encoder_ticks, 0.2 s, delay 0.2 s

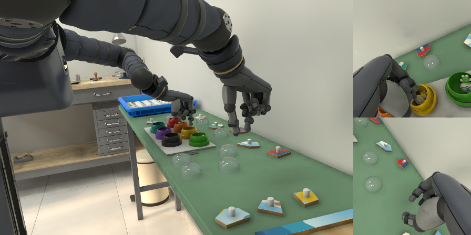R joints 107 82 -115 122 75 -47 21, 471 -310 138, 0 0 -100, 91 42 0, 12, tips 15 28 124, 15 66 125, 7 44 74, -10 41 66, -21 39 60. L joints 75 36 -103 125 18 -88 113, 492 87 60, 23 -9 -97, -95 -21 -21, 0, tips 21 -44 80, 17 -48 125, 6 -43 74, -10 -40 66, -22 -39 60. Torso joints 666. Base. Camera 179 -829 301, 27 94 -22, 95 -30 -8
3267,2978,739,3438,2905,1517,2282,12,15,28,124,15,66,125,7,44,74,-10,41,66,-21,39,60,2902,2454,873,3465,2252,1046,3330,0,21,-44,80,17,-48,125,6,-43,74,-10,-40,66,-22,-39,60,666,0,0,2048

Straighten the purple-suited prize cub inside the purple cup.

3270,2979,741,3439,2908,1513,2281,13,15,28,125,15,66,125,7,44,74,-10,41,67,-21,39,60,2925,2491,851,3493,2245,1110,3297,0,22,-44,81,17,-48,125,6,-43,74,-10,-40,66,-22,-39,60,664,0,0,2048
